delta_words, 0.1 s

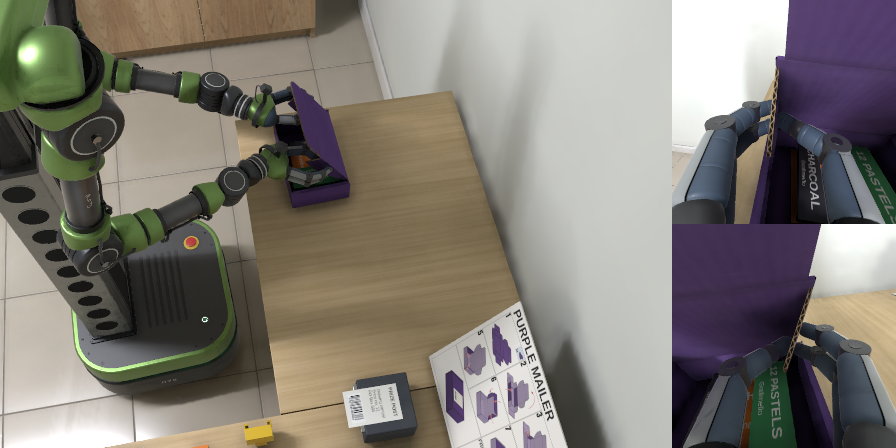R 3 1531 993, 97 21 12, 12 0 -99, 2, tips 0 2 140, 12 24 149, -12 17 145. L -35 1530 1160, 95 17 26, 26 0 -97, 0, tips 0 -1 140, 12 -15 147, -12 -16 145. Base. Camera 2434, 2 88 48, 100 -2 0

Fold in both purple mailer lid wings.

R left 7 down 11 tipaway 1 ccw 3 tipright 4 close 2t500506496i500474491m500492497 L left 9 down 19 away 2 tipaway 1 cw 4 tipright 5t500493496i500520492m500509497 B500500500
